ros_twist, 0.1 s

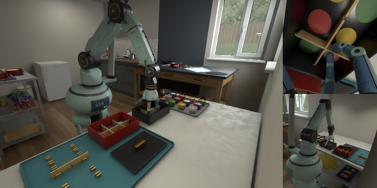R 415 108 819, -2 -2 -100, 100 1 -2, 76, tips 0 -111 126, 12 7 145, -11 7 145. Base. Camera 882 -470 1194, -64 69 -33, 73 68 0

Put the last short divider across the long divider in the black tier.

twist: {linear: {x: 0.000, y: 0.000, z: 0.000}, angular: {x: 0.00, y: 0.00, z: 0.00}}
gripper: {position: 0.079}
thumb: {thumb_x: 0.000, thumb_y: 0.000, thumb_z: 0.000}
index: {index_x: 0.001, index_y: 0.000, index_z: 0.012}
middle: {middle_x: 0.000, middle_y: 0.000, middle_z: 0.000}
cmd_vel: {linear: {x: 0.000, y: 0.000}, angular: {z: 0.00}}
